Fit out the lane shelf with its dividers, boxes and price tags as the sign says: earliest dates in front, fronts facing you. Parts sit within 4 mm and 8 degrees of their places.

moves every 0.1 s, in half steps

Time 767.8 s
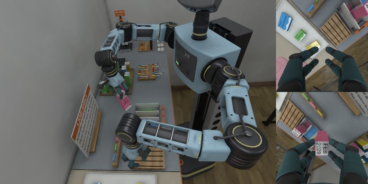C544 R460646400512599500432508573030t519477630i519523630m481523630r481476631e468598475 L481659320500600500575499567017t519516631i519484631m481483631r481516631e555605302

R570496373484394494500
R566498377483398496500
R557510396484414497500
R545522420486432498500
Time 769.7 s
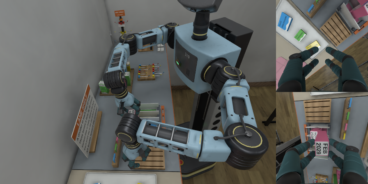C544 R473654374517599499402517505030t519477630i519523630m481523630r481476631e474605450 L481659320500600500575499567017t519516631i519484631m481483631r481516631e555605302

R502578504
R502584504
R502584504
R502578504
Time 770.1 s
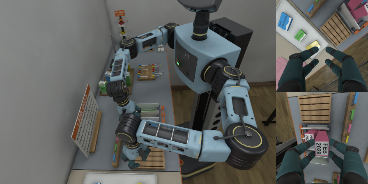C544 R473667374517599500402517505030t519477630i519523630m481523630r481476631e474611450 L481659320500600500575499567017t519516631i519484631m481483631r481516631e555605302

R502566504
R503552503
R503536503
R502524501
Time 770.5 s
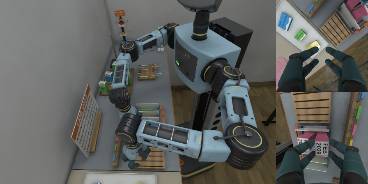C544 R473678374517599500402517505030t519477630i519523630m481523630r481476631e475616450 L481659320500600500575499567017t519516631i519484631m481483631r481516631e555605302

R500512503
hold
hold
hold
hold
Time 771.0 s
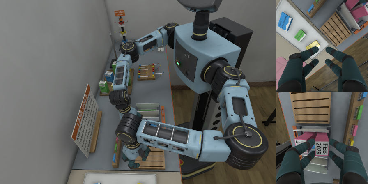C544 R473680374517599500402517505030t519477630i519523630m481523630r481476631e475617450 L481659320500600500575499567017t519516631i519484631m481483631r481516631e555605302

hold
R502498504
R502498507
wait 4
Rt500504500i500494499m500494499r500506499
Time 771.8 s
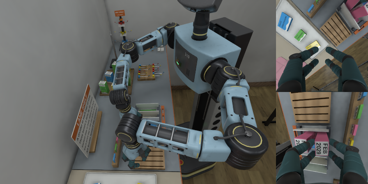C544 R473680374517599499402517505030t519477630i519523630m481523630r481476631e474617450 L481659320500600500575499567017t519516631i519484631m481483631r481516631e555605302

Rt500499500i500500501m500499500r500500499
Rt500498500i500502500m500502500r500498500
Rt500496500i500503500m500504500r500496500
hold
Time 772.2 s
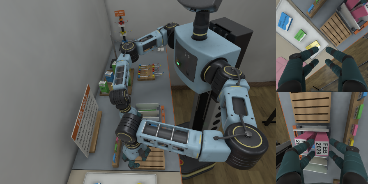C544 R473680374517599500402517505035t519475631i519525631m481525631r481474631e474617450 L481659320500600500575499567017t519516631i519484631m481483631r481516631e555605302

R502500501r500498500
Ri500502500m500502500
Rt500499500r500499500
R502494504
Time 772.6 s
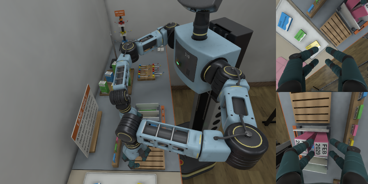C544 R473680374517599500402517505039t519472631i519528631m481528631r481472631e475617450 L481659320500600500575499567017t519516631i519484631m481483631r481516631e555605302

R502482504i500501500m500501500
R499464510500502500500
R497446519502506501500
R490442542503518503500e480462538
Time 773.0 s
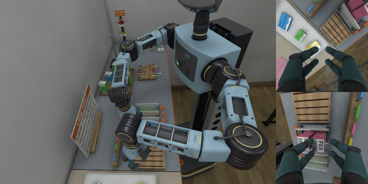C544 R473677375517599499402517505041t519472631i519528631m481528631r481471631e474615451 L481659320500600500575499567017t519516631i519484631m481483631r481516631e555605302

R483454572505532504500
R476472605507548504500
R468490630509558505500t500499500
R466502644510564506500
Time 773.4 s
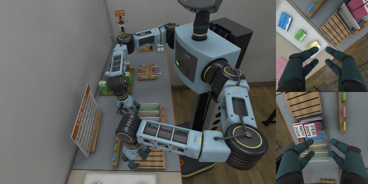C544 R470670386515599499404514523041t519472631i519528631m481529631r481471631e469610465 L481659320500600501575499567017t519516631i519484631m481483631r481516631e555605302

R463508650510568506500
R465510652510570506500
R465512652509570505500
R463512650509570505500
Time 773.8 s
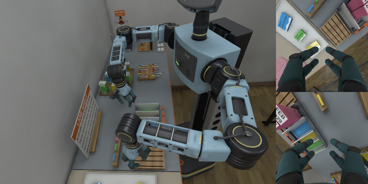C544 R463672411510600499421509561042t519471631i519528631m481529631r481471631e467608488 L481659320500600501575499567017t519516631i519484631m481483631r481516631e555605302

R464512653509570505500
R464512653508570507500
R464512653508570507500e549498624
R462512652506570505500e557500615
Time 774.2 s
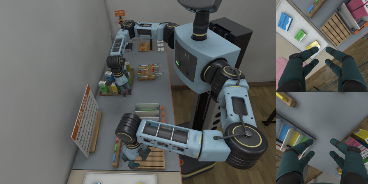C544 R457673432507600499445505583042t519471631i519528631m481529631r481471631e473608509 L481659320500600501575499567017t519516631i519484631m481483631r481516631e555605302

R462512652506570505500e564502607
R465512649505568507500e570504600
R466512644505566507500
R470510627503558505500
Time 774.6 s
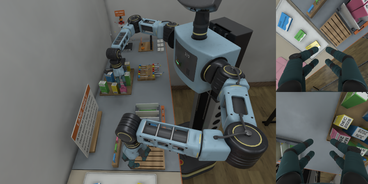C544 R451675458503600499484501599042t519471631i519528631m481529631r481471631e484609526 L481659320500600500575499567017t519516631i519484631m481483631r481516631e555605302

R478508600503546505500
R485506566502532504500
R493502536
hold
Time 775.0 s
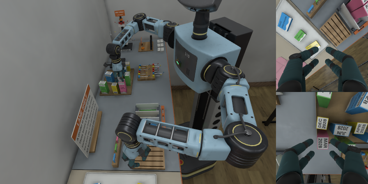C544 R447677471500600499505501600042t519471631i519528631m481529631r481471631e491610533 L481659320500600500575499567017t519516631i519484631m481483631r481516631e555605302

R500500506
hold
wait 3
R501500498
hold
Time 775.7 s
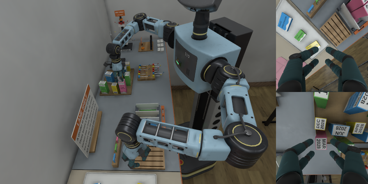C544 R447677472500600500506500600042t519471631i519528631m481529631r481471631e491610534 L481659320500600500575499567017t519516631i519484631m481483631r481516631e555605302

hold
hold
R503508500
R504516498
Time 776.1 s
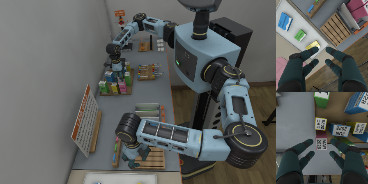C544 R447677471500600500506500600042t519471631i519528631m481529631r481471631e491610533 L481659320500600500575499567017t519516631i519484631m481483631r481516631e555605302

R504528498
R504534498t500504500i500495500m500495500r500504500
R504532498
R503526500t500504500r500504500
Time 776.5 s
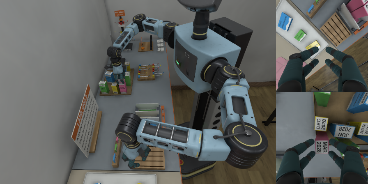C544 R447682471500600500506500600035t519474631i519525631m481525631r481474631e490611533 L481659320500600500575499567017t519516631i519484631m481483631r481516631e555605302

Ri500497500
Rt500504499i500492498m500493498r500507498
Rt500507498i500487496m500488496r500512497
Rt500508498i500487496m500487496r500513496
Rr500512497
Ri500489497m500489497
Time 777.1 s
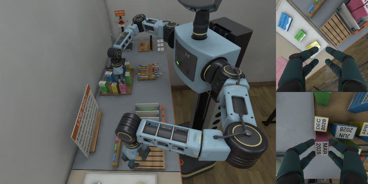C544 R447684471500600500506500600031t519476630i519523630m481523630r481476630e490611533 L481659320500600500575499567017t519516631i519484631m481483631r481516631e555605302

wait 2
R504490495500498500500
R508476488500494500500
R521460466500484503500
R534450442500474503500
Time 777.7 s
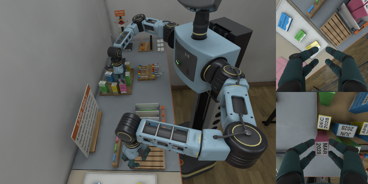C544 R448681469500600500503500600031t519476630i519523630m481523630r481476630e490611532 L481659320500600500575499567017t519516631i519484631m481483631r481516631e555605302

R550448414502460504500e465482464
R561450395502452504500e451480447
R566454383502446504500e442478435
R570456378502444504500e439478421
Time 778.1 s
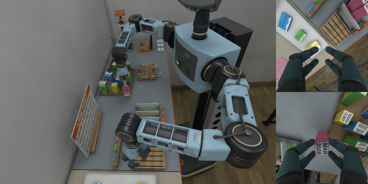C544 R458672452497600501476499597031t519476630i519523630m481523630r481476630e483608526 L481659320500600500575499567017t519516631i519484631m481483631r481516631e555605302

R571456377502444504500e437476407
R573456378500442506500e443472401
R573456378500442506500
R573458378503442505500
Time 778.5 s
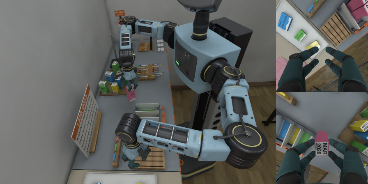C544 R469666432494600501447496585031t519476630i519523630m481523630r481476630e474604511 L481659320500600500575499567017t519516631i519484631m481483631r481516631e555605302

R571456377503444505500
R573458375505444504500
R571456377503444505500
R574456377505442504500
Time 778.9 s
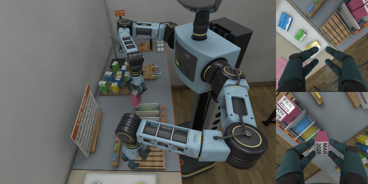C544 R479659412490600502424492564031t519476630i519523630m481523630r481476630e468600489 L481659320500600500575499567017t519516631i519484631m481483631r481516631e555605302

R573456378505442504500
R573458378505444504500
R573462378505444504500
R573466378505444504500
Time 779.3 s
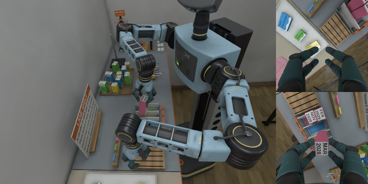C544 R491653393488599502408488537031t519476630i519523630m481523630r481476630e470596466 L481659320500600500575499567017t519516631i519484631m481483631r481516631e555605302

R570476381505444504500
R565488390505448504500
R553496411503458505500
R537502435502470504500
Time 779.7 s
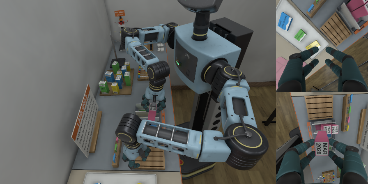C544 R501651376485599502402485511031t519476630i519523630m481523630r481476630e478595447 L481659320500600500575499567017t519516631i519484631m481483631r481516631e555605302

R521502463500482503500
hold
hold
hold
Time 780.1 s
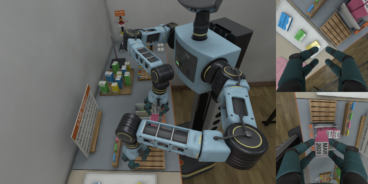C544 R502651372484599502401484505031t519476630i519523630m481523630r481476630e481595442 L481659320500600500575499567017t519516631i519484631m481483631r481516631e555605302

hold
hold
R500502503498500499500
R500508503
R500526503500500497500
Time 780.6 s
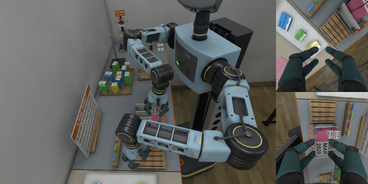C544 R502652372485599501401485505031t519476630i519523630m481523630r481476630e481595442 L481659320500600500575499567017t519516631i519484631m481483631r481516631e555605302

R500544503500500497500
R500564503
R500576503
R500582503
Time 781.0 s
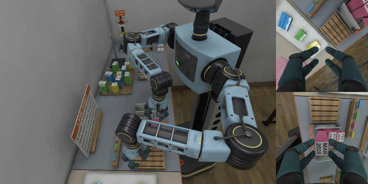C544 R502662372486599501401486506031t519476630i519523630m481523630r481476630e480600442 L481659320500600500575499567017t519516631i519484631m481483631r481516631e555605302

R500584503
R502580504
R503574503
R503560503
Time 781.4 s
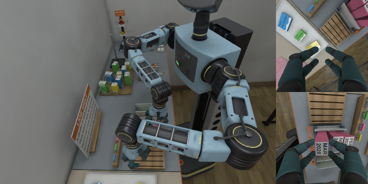C544 R502675372486599501401486505031t519476630i519523630m481523630r481476630e480605441 L481659320500600500575499567017t519516631i519484631m481483631r481516631e555605302

R502544504
R500528503
R500518503
R502510501
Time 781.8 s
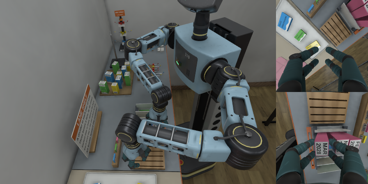C544 R502680372486599501401486505031t519476630i519523630m481523630r481476630e480608440 L481659320500600500575499567017t519516631i519484631m481483631r481516631e555605302

hold
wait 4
R502500504
R500500506
hold
